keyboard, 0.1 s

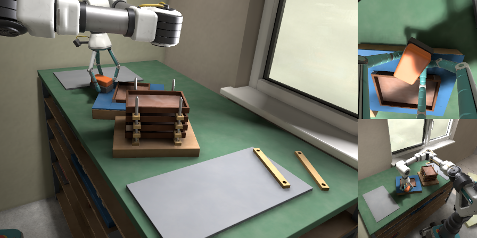R -254 430 1121, 11 99 -4, 41 0 91, 37, tips 0 -40 199, 6 17 194, -3 17 193. Base. Camera 1290, 4 44 90, 100 -8 0

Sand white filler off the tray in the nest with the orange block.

> x15
